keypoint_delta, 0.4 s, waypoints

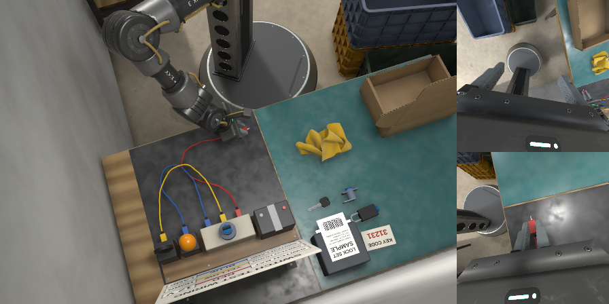R -14 1280 521, 45 88 15, 32 0 -95, 14. L 404 929 906, 0 100 0, -34 0 -94, 110. Base. Camera 1301, -4 94 33, 100 4 0

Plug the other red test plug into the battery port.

R505477481514498469499498494 L500500500 B500500500
